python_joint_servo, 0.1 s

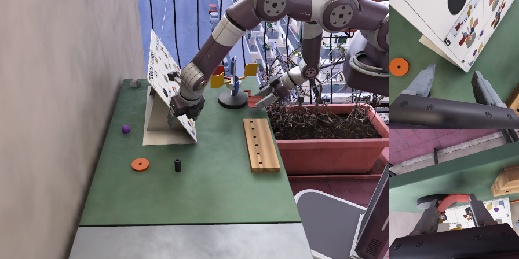R joints -41 54 53 79 14 -54 2, 419 63 45, 67 32 -67, -43 90 0, 58. L joints 33 72 -5 78 45 32 76, 554 415 125, 35 -22 -91, -53 -85 0, 74. Torso joints 832. Base. Camera 47 1174 781, 41 -68 -61, -86 -51 -1
right.servo_j([-0.712, 0.937, 0.933, 1.379, 0.244, -0.939, 0.035])
right.gripper.move(0.058)
left.servo_j([0.584, 1.260, -0.082, 1.353, 0.784, 0.561, 1.334])
left.gripper.move(0.074)
torso.move(0.832)
base.move(0.000, 0.000, 0.000)

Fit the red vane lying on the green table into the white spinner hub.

right.servo_j([-0.756, 0.883, 0.932, 1.420, 0.287, -0.925, 0.036])
right.gripper.move(0.053)
left.servo_j([0.583, 1.261, -0.082, 1.352, 0.783, 0.560, 1.335])
